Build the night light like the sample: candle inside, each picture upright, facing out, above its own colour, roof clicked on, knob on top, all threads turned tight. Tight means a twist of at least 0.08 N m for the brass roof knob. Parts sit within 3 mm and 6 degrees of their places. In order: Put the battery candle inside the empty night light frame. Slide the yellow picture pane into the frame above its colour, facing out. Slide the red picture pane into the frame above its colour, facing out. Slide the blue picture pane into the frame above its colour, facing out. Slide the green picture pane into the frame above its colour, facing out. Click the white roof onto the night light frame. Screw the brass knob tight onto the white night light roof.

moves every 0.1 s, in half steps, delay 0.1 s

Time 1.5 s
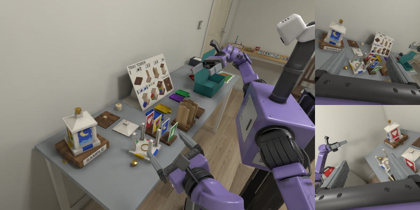C532 R561578454428529437446534577094e653588549 L518594351457513589581462545094e615626290

hold
R500496500 L500496500
R500486500e500486500 L500486500e500486500
R500472500e500472500 L500472500e500472500
R500456500e500456500 L500456500e500456500
R500444500e500448500 L500444500e497448499
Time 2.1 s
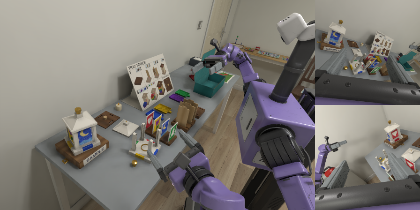C532 R561576454428529437446534577094e653586549 L518592351457513589581462545094e615624290

R500438500e499444498 L500438500e496446500
R500440500e499446498 L500440500e497448499
R500448500e500450500 L500448500e500452500
R500450500e500452500 L500450500e500452500
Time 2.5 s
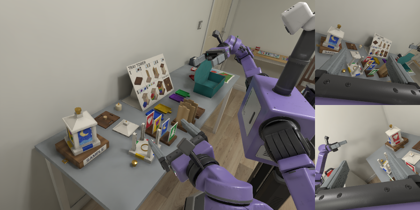C532 R561566454428529437446534578094e653576549 L518582351457513589581462545094e614615290

R500454500e500454500 L500454500e501452502
R501452502e500452500 L500450500e500450500
R500450500e500450500 L500450500e503450501
R500448500e500448500 L500448500e500448500
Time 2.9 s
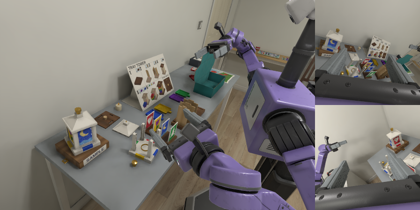C532 R561557454428529437446534577094e652568549 L518573351457513589581462545094e614607290

R500450500e500450500 L500450500e503450501
R500450500e502450499 L500450500e503450501
R500452500e502452499 L500452500e503450501
R500450500e500452500 L501452502e500452500
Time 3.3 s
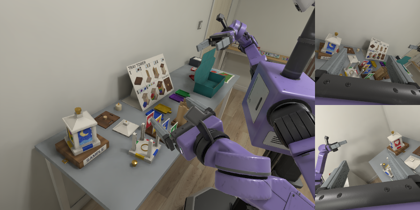C532 R561549454428529437446534577094e652559549 L518565351457513589581462545094e614598290

R500454500e500454500 L501454502e500454500
R500462500e503458501 L500460500e503456501
R500476500e503468501 L500474500e505464502
hold
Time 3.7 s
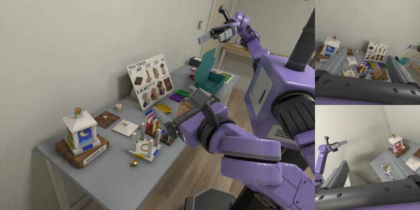C532 R561541454428529437446534578094e653551549 L518557351457513589581462545094e614590290

hold
R501498502
hold
hold
hold
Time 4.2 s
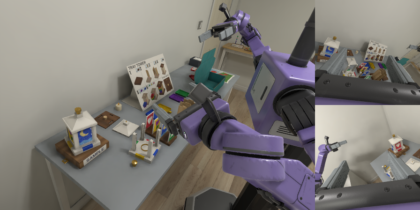C532 R561539454428529437447534577094e653549549 L518555351457513589581462545094e615587290

B500500504
B500500514
B500500531
R498500496 L501500497 B500500547
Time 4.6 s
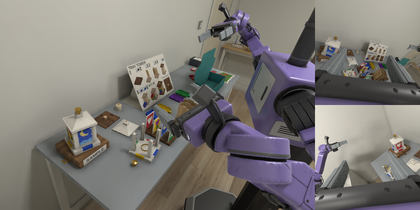C532 R560539453429529436445534576094e651549549 L519555349455513588580462547094e616587290

L502500495 B500500560
R500498494 B500500569
L502500495 B500500575
B500500576
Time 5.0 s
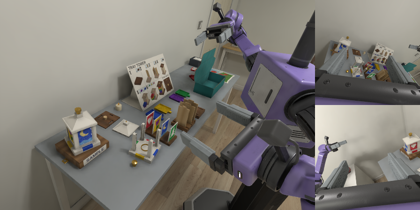C532 R555539436441529425432534566094e630549548 L533555327440513579570462560094e636588287

B500500573
B500500567
B500500557
R500500502 L498498502 B500500543
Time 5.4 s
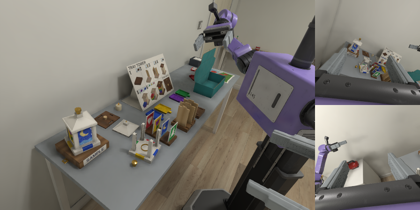C532 R552539417458529414421534551094e603549541 L553555305426513565557462573094e663588287

B500500527
B502500511
R500500506 L496500506 B511500502
R498500504 L496500504 B526500499
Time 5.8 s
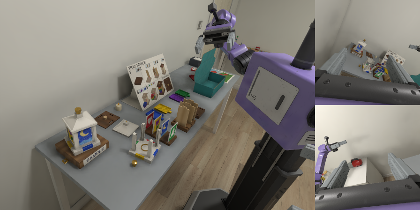C532 R552539410463529412417533545094e591549537 L560555299421513560552462576094e674588289

B542500499
B550500499
B549500500
B538500500
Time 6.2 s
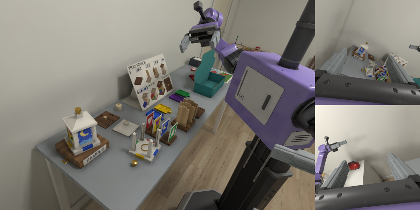C532 R535539408463529412418534545094e578549534 L543555296421513560552462576094e660588286

B521500500
hold
hold
hold
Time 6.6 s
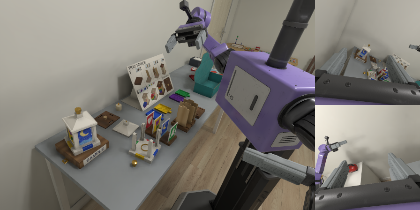C532 R527539406463529412417534545094e567549532 L535555295421513560552462576094e649587284

hold
hold
hold
hold
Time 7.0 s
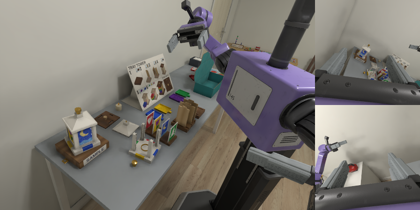C532 R527539406463529412418534545094e568549532 L535555295421513560552461576094e650588284

hold
hold
hold
hold
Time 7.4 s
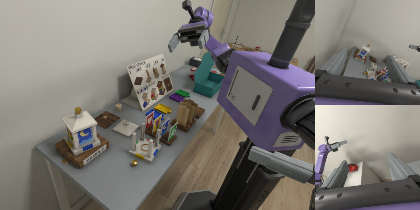C532 R528539406463529412417534545094e568549532 L536555295421513560552462576094e650587284

hold
R490486500500500500466
R472474504
R436474513500502500500
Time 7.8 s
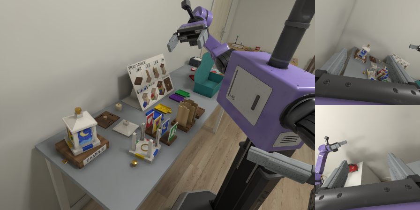C532 R527538406463529412417534545077e568549532 L536555295421513560552462576094e650587284

R402488529502508500500
R373522552508526496500
R363554572514548494500
R375578582520568488500
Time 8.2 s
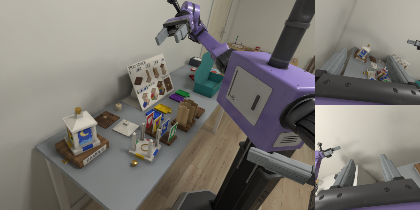C532 R511537412457532415422533552060e565548531 L536555295421513560552462576094e650587284

R393584583524582486500
R417582581524590482500
R433582583522594480500
R447582587516596478500e468448464
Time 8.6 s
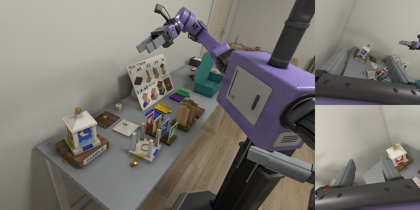C532 R493552426429547447457529585060e564546530 L536555295421513560552462576094e650587284

R457586591514596474500
R461588591510596472500
R465590590506596470500
R465590586500596472500
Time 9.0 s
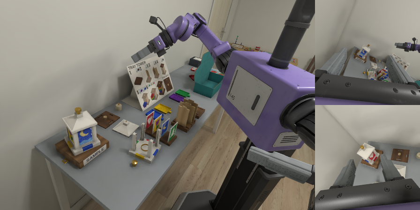C532 R485567441421561494512525596060e559537523 L536555295421513560552462576094e650587284

R469592584496596472500e453450425
R471592582492596472500e453462427
R475594580488596472500e453474429
R477594578484596474500e453488435
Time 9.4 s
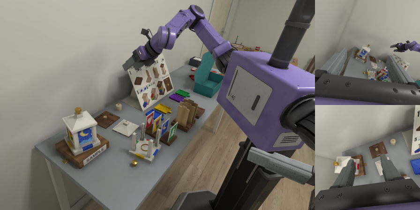C532 R479582455441574532565520573060e551528512 L536555295421513560552462576094e650587284

R479592572480596478500e455502445
R481592568476596482500e457516457
R481592566474596486500e458528469
R481594564472596490500
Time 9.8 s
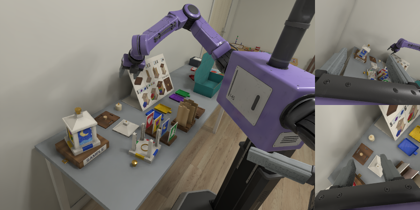C532 R476598467475585547596515523060e544527502 L536555295421513560552462576094e650588284

R481594562470594494500
R479594560468594498500
R479594558468594502500e478556512
R477594558470596508500e484558520
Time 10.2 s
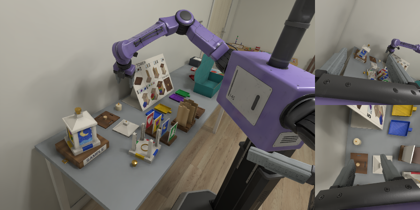C532 R472615477504593536593510466060e538534499 L536555295421513560552462576094e650587284

R475594558472596512500e490560526
R473592558474598518500e496552528
R471594558476598520500e500554530
R467598564480596524500
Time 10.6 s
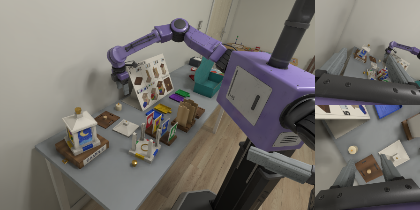C532 R468631487512598515558505419060e535544503 L536555295421513560552462576094e650588284

R465604570484590526500
R465602570488572522500
R467592566492550516500
R473570552496528510500
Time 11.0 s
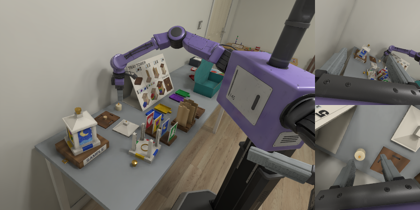C532 R462648498504600501511501401060e534553506 L536555295421513560552462576094e650587284

R480548536
R488524518500504504500
hold
hold
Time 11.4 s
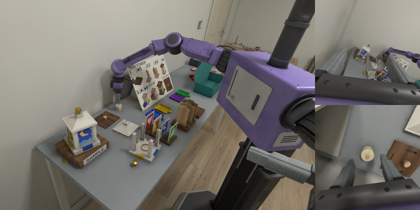C532 R459656505501600500502500400060e532561505 L536555295421513560552462576094e650587284

hold
hold
R500516500
R500534498
R500556498
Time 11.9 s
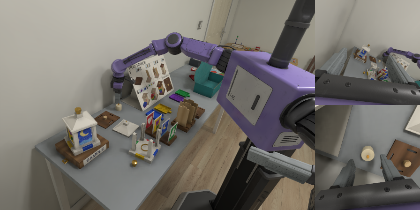C532 R459657505500600500502500400060e532561505 L536555295421513560552462576094e650587284

R500564498
R500560500
R500548500
R500528500
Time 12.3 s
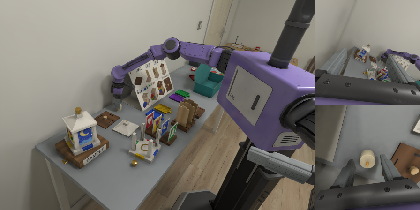C532 R459667504500600500502500400060e530568501 L536555295421513560552462576094e650587284

R500512500502500502500
hold
R500500500502500500460
R500500500500500500460
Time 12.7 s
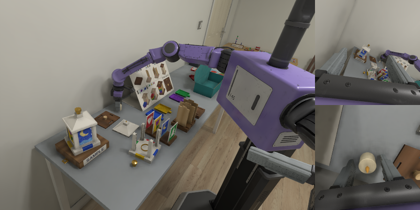C532 R459670504500600500502500400060e530571500 L536555295421513560552462576094e650587284

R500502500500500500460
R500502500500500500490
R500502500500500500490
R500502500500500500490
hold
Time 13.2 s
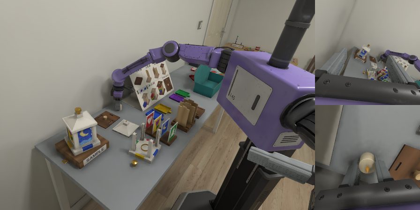C532 R459670504500600501502501400036e530571500 L536555295421513560552462576094e650587284

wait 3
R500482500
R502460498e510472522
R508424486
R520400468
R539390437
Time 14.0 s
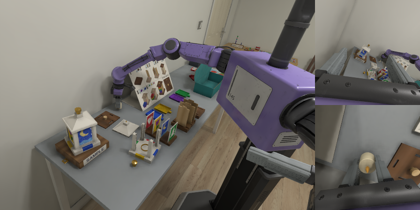C532 R459665504500600501502501400036e531566503 L535555295421513560552462576094e650587284

R557394405
R572408379e534406516
R578420367500498498500e530416504
R580432361500490498500e522430492
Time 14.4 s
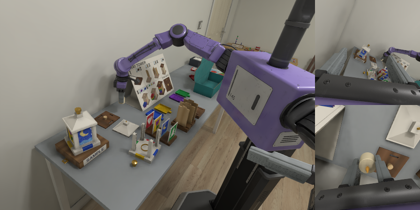C532 R467647490499600501502501400036e537549508 L536555295421513560552462576094e650587284

R582440357498476498500e514438482
R582446355498448498500e506450476
R584450353500422496500e500462474
R582454351500406498500e492472468
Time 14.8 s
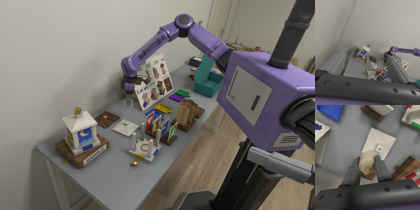C532 R480636466499600500514500401036e540537507 L536555295421513560552462576094e650588284

R582460351500400498500e485478458
R580470351498398498500e477484446
R580482353500400498500e469492434
R572504367500418498500
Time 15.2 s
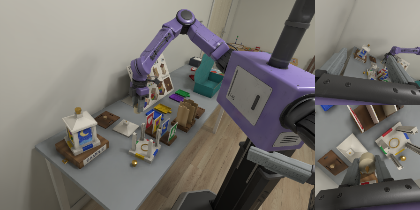C532 R494629441499600500565501424036e538533500 L536555295421513560552462576094e650587284

R559522391500438498500
R541534425498464498500
R525534454
R510524478
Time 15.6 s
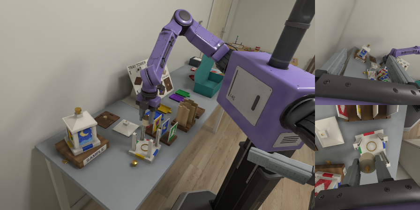C532 R505631422500600501590500456036e533533488 L536555295421513560552462576094e650588284

hold
hold
hold
R502518500
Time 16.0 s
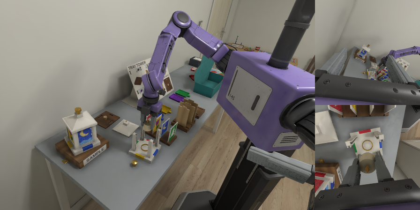C532 R506634419500600500591500458036e531534485 L536555295421513560552462576094e650588284

R502542502e488522494
R502580502500500502500e476542484
R500604502e470556476
R500612502e470560470
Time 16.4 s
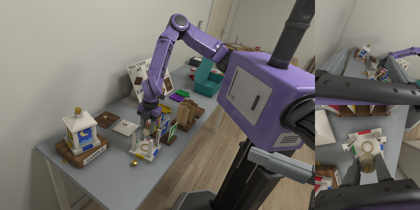C532 R506642419500600500591500458036e530537484 L536555295421513560552462576094e650588284

R500604502e476554472
R500586500e482546478
R500568500e486540480
R500548500e490532486
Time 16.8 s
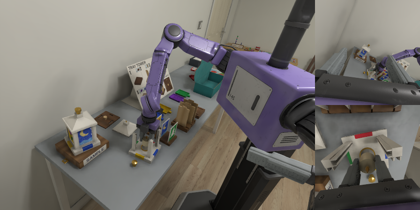C532 R506659419500600500591500458036e525547479 L536555295421513560552462576094e650588284

R502536500
R500528500
R500526500
R502524500
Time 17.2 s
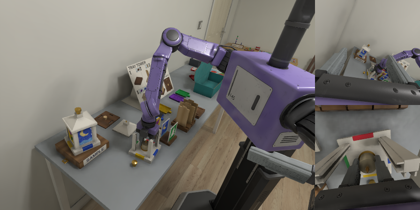C532 R506665419499600500591501458036e524551477 L536555295421513560552462576094e650587284

R502522500
R502516502
R502508502
R502500502
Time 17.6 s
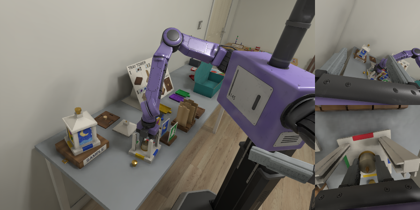C532 R506665419499600500591501458036e524552477 L536555295421513560552462576094e650587284

R502494500
hold
hold
R500494500
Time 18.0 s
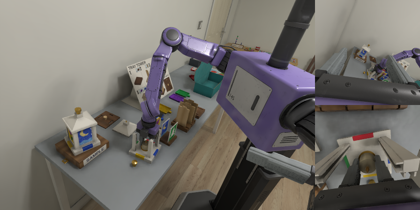C532 R506665419499600500591501458036e524551477 L535555295421513560552462576094e650588284

hold
hold
hold
R500506500
R502514500
